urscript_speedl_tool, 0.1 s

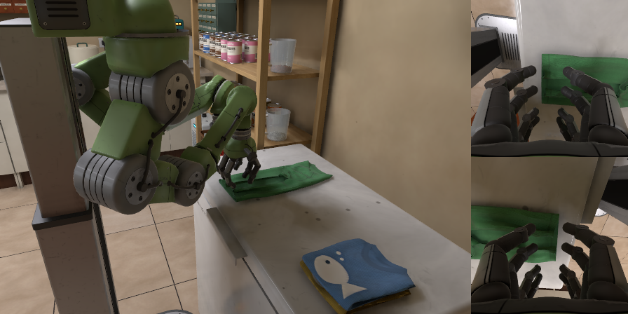R 17 489 908, -1 100 10, -90 4 -44, 40, tips 19 -28 147, 18 28 146, -18 28 146, -18 -28 147. L -27 490 997, 7 100 -7, 89 -4 45, 40, tips 18 28 147, 18 -28 147, -18 -27 147, -18 28 147. Base. Camera 560, 0 42 91, 100 -1 0

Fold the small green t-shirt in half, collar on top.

speedl(in_tool([0.003, 0.004, 0.054, 0.00, 0.00, 0.00]), a=5) # right
rq_move(174) # right
set_thumb([0.000, 0.000, 0.000]) # right
set_index([0.000, 0.000, 0.000]) # right
set_middle([0.000, 0.000, 0.000]) # right
set_ring([0.000, 0.000, 0.000]) # right
speedl(in_tool([0.007, -0.002, 0.044, 0.02, 0.08, 0.00]), a=5) # left
rq_move(175) # left
set_thumb([0.000, 0.000, 0.000]) # left
set_index([0.000, 0.000, 0.000]) # left
set_middle([0.000, 0.000, 0.000]) # left
set_ring([0.000, 0.000, 0.000]) # left
set_base([0.000, 0.000, 0.00])
